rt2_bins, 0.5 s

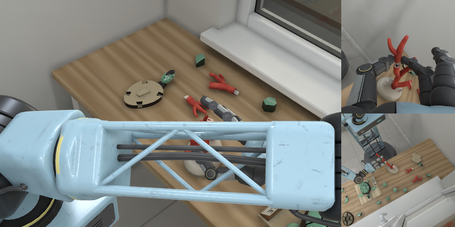R 464 -86 177, -19 97 -12, 72 23 66, 14, tips 0 -21 176, 30 94 177, 0 16 177, -30 94 176. Base. Camera -104 -457 945, 55 45 -71, 64 -77 1

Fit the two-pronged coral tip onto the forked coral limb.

0 129 128 127 128 128 128 254 128 128 128 128 128 128 128 128 128 128 128 128 128 128 128
